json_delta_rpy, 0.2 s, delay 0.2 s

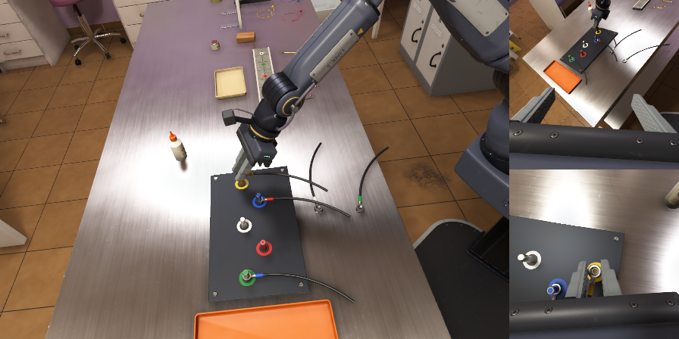R 542 -549 58, 51 -19 -84, -35 -94 0, 18. L 404 6 308, 28 -75 -60, -93 -6 -36, 110. Camera 764 -116 654, -33 -54 -78, -77 63 -11

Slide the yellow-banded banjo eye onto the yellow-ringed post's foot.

{"right": {"position": {"x": -0.8, "y": -0.2, "z": -4.9}, "grip": 0.00}}
